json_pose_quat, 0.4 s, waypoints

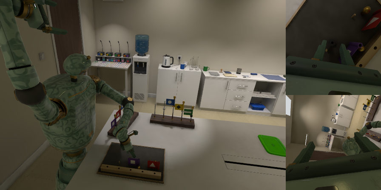R 207 -246 894, 25 95 -21, 46 -31 -84, 110. L 464 -22 63, 36 20 -91, 49 -87 1, 37. Base. Camera 685 -914 901, -17 90 -40, 98 20 3
{"right": {"position": [0.207, -0.246, 0.894], "rotation": [0.578, -0.770, -0.112, -0.245], "gripper": 0.110}, "left": {"position": [0.464, -0.022, 0.063], "rotation": [0.050, -0.945, -0.251, -0.203], "gripper": 0.037}, "base": [0.000, 0.000, 0.000]}

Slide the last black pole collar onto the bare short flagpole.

{"right": {"position": [0.208, -0.246, 0.894]}, "left": {"position": [0.472, -0.015, 0.025], "rotation": [0.055, -0.945, -0.253, -0.200]}}
